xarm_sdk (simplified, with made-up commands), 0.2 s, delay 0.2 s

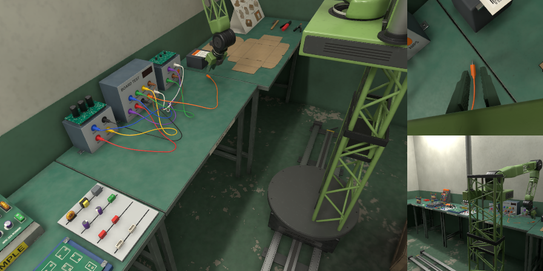R 716 -165 50, 46 -20 -87, -40 -91 0, 23. Base. Camera 38 1092 790, 39 -65 -65, -88 -47 -5
arm.set_servo_cartesian([716.1, -164.8, 50.5, -179.8, -29.9, -23.9])
arm.set_gripper_position(184)
base.move(0.0, 0.0, 0.0)

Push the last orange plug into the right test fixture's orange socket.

arm.set_servo_cartesian([721.4, -159.5, 34.3, -180.1, -30.1, -29.1])
